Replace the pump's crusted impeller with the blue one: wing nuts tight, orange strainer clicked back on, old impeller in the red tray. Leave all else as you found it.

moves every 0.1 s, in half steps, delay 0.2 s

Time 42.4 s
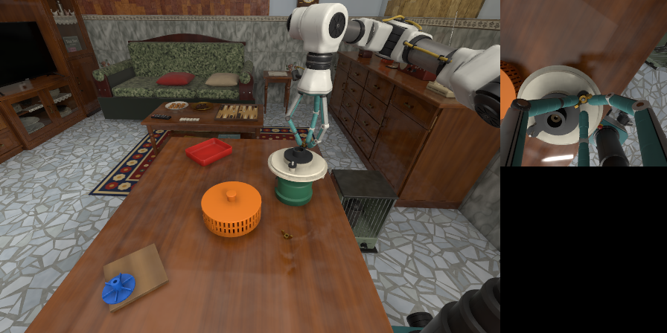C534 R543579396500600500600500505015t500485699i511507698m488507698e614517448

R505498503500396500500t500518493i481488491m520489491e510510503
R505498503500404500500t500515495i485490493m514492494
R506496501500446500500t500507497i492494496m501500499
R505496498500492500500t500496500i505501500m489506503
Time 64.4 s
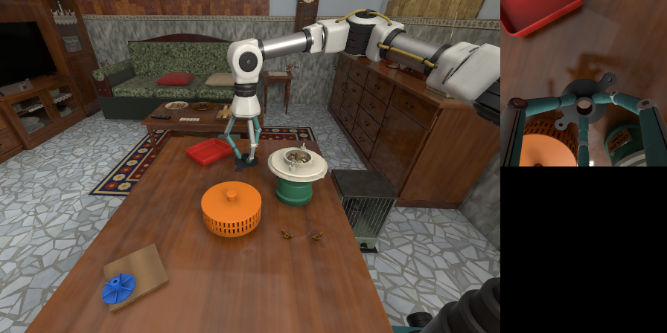C534 R499601407501600500598500482028t500481699i518510699m482511698e583512435

R502546496
R502520496
Rt500509497i489493496m510493496
Rt500503499i496498499m503498499
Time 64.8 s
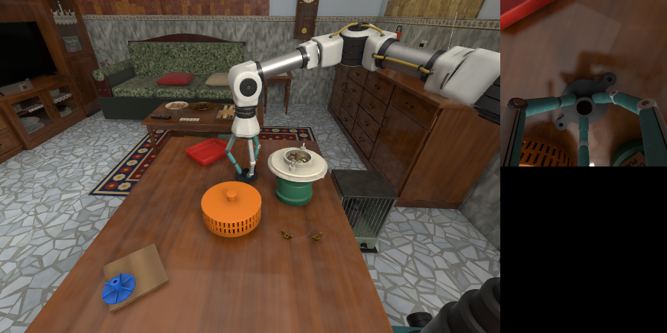C534 R499614407500600500598500482028t500481699i518510699m482511698e581519436

Rt500499500i501500500m499500500
Rt500499500i501500500m499501500
Rt500498500i502501500m499501500
Rt500498500i502501500m498501500
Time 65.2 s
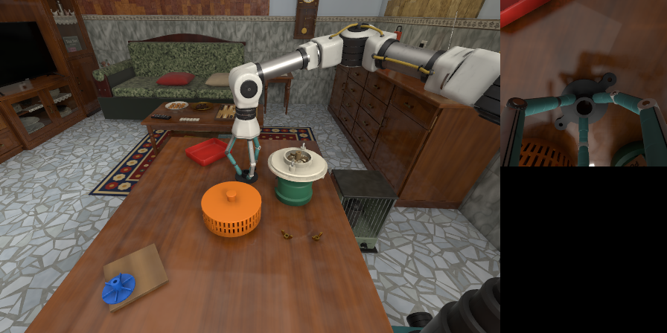C534 R499615407500600500598500482031t500480699i519511699m480511699e581520436

Rt500496500i503502500m497502500
Rt500495500
Ri502501500
Rt500498501m499501501
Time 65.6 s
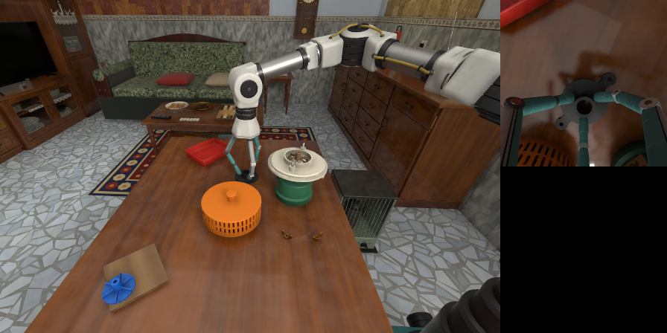C534 R499615407500600500598500482037t500476699i522513699m478513699e581520436

Rt500499501
Ri501501501
Rt500499500
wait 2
R501472498
R502444496t500503500i497498500m502498500
R504412495t500505500i495497500m504497500
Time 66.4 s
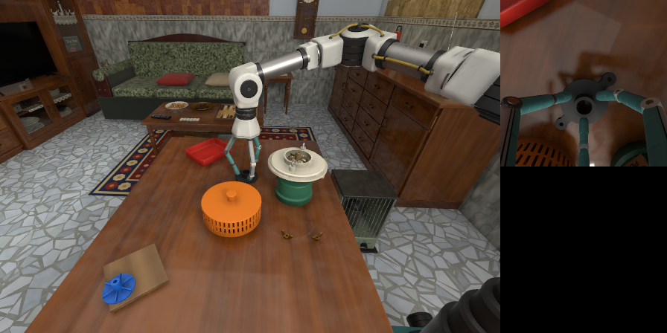C534 R499615407500600500598500482043t500472700i524514700m476514700e581520436

R510394494t500503499i497498499m503498499
R516382490t500507498i491495497m509495497e521462503
R525378485t500502499i497498499m502499499e524462505
R537380478t500506499i492495498m507496498e527460504
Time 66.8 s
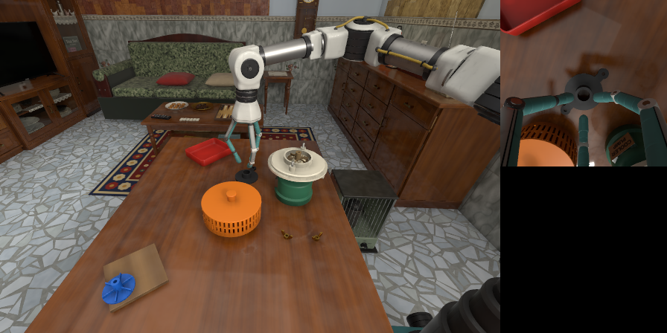C534 R499602407500600500598500482035t500476699i520512700m479512699e583516437

R548384470t500498502i504502502m496502502
R563398462
R576414452t500497501
R594444443t500499500
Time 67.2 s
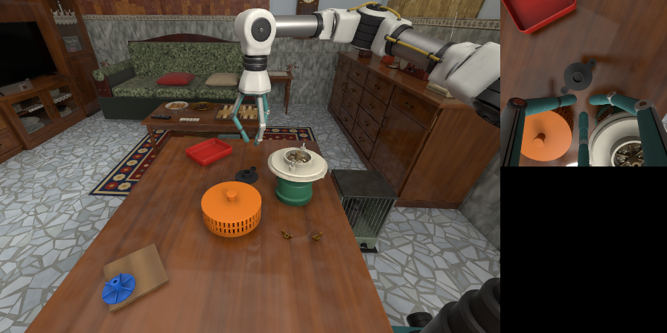C534 R506579403499600500598501482026t500479699i516509699m483510698e588509437

R601470438
R605494435
R601506438e543514521
R582516451
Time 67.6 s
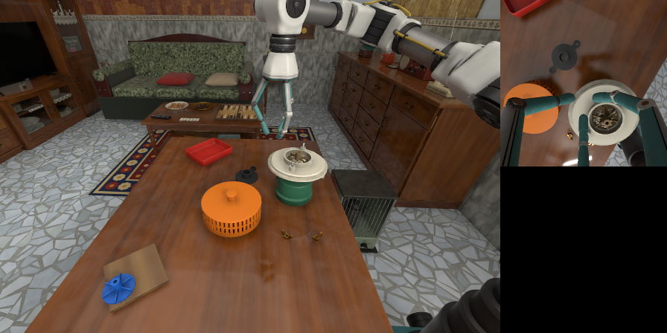C534 R520570394499600500598501482032t500478700i519511700m480511699e596507441

R554520466
R527516482
hold
hold
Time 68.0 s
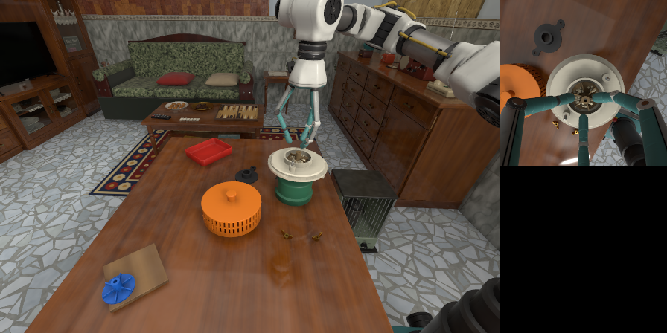C534 R535573385499600500598501482032t500478700i519511700m480511699e602509443

hold
hold
R503518499500522500500t500503500i497498500m502499500
R503536499500542500500t500505500i496498500m504498500
R503546499500546500500t500501500i498499500m501500500
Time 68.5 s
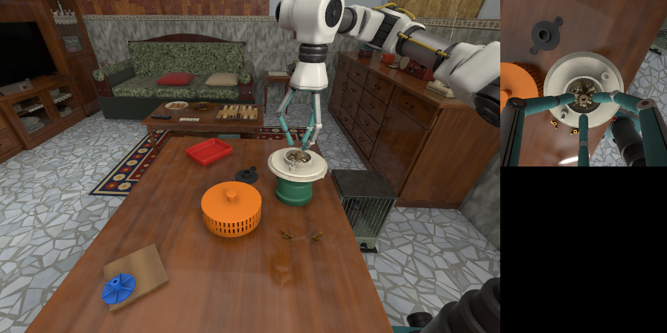C534 R536574385500600500598500482032t500478700i519511700m480511699e602510443

R501540498499534502500t500506498i493496498m507496498
R502526496499520502500t500503500i498499500m502499500
Rt500508500i496498500m506496500
Rt500503501i497498501m502499501
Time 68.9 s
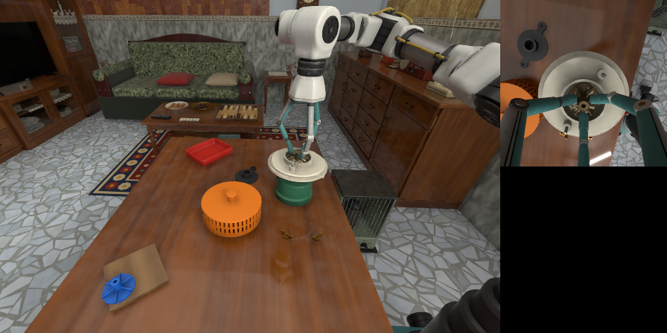C534 R536581385500600500591500458020t500484699i513508699m486508698e602512444

Rt500504500m503498500
Rt500499500i496498500m504498500
Ri500500499
Rt500505498i494497497m505497498
Rt500513496i485491494m513492494
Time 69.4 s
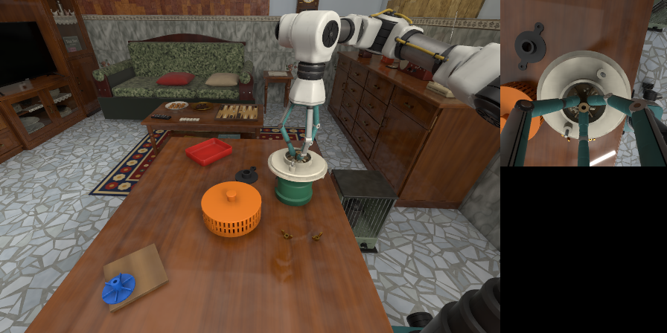C534 R536582385500600499590500456013t500486700i511506700m489506700e602513444

Rt500515495i481490493m516491493
Ri482490493m516491493
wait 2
R501484498i482490492m517491492
R502474496
R502464496t500515494i480489491m519490491
R504460497t500517494i478488490m522488490e505488498
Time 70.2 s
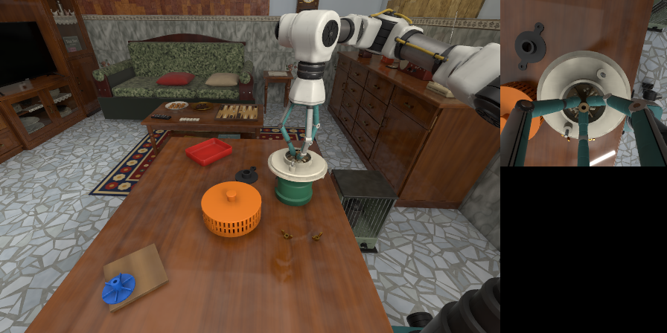C534 R536582385500600499590500456010t500489699i510505699m490506699e602513444

R504472497t500518493i475487489m524487489
R501482498m523486489
Rm523485489
R501496498
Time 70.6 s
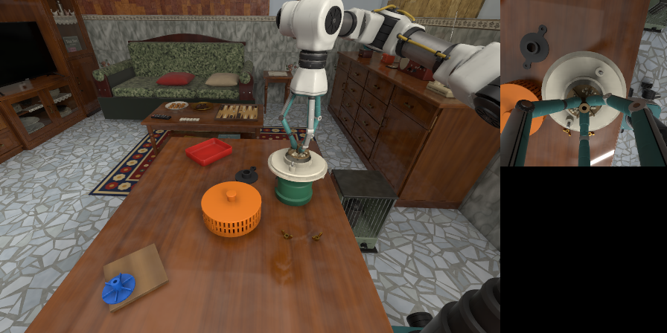C534 R536577385499600499590500456009t500490698i510505699m490507699e603511444

Ri475489488m522486489
hold
hold
R503484499
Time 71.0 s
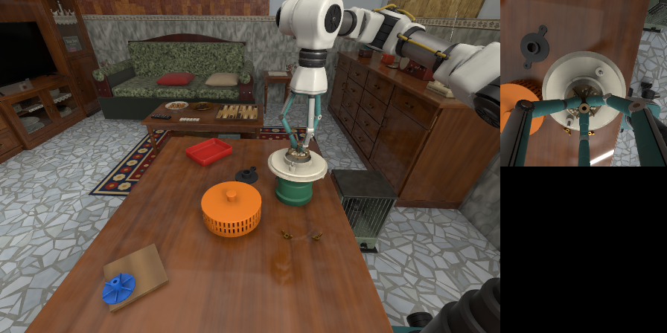C534 R536576385500600499590500456009t500490698i509505699m490507699e602510444

R497472501
R474464521503500504500
R446468543504500506500
R422476565507500512500t500516494i475489489
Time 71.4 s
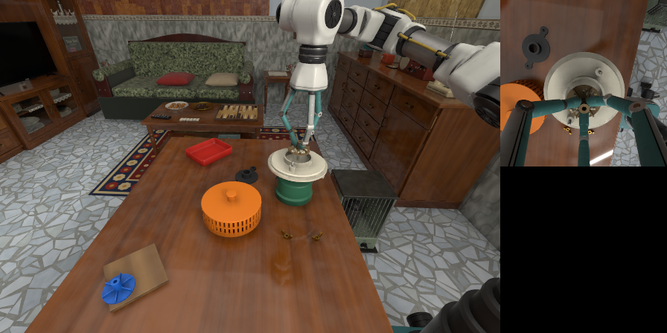C534 R536574385500600499590500456009t500490698i509505699m489507699e603510444

R412486577511502519500e496498498
R406494579515502525500e500498500
R405500581516502530500e504502502
R405508581517502533500
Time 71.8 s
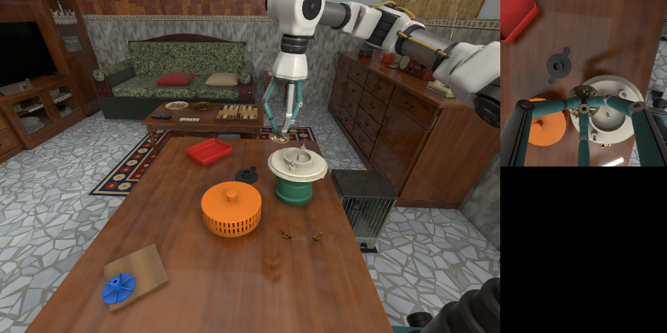C534 R521570397492600504589509456009t500490698i509506699m489507699e601509443

R405512581517502533500
R406516579517502533500
R406520579519502534500i474490488m524486489
R407528577519502534500
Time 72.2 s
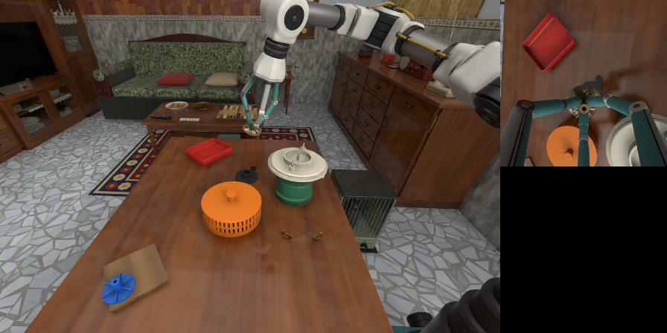C534 R502572413474596514585530457009t500490698i509506699m489507699e601509443

R409536578517502535500e495516502
R410544576515502534500e490522502
R414554572516500532500i476488489m525488489e485522499
R419568565514500527500
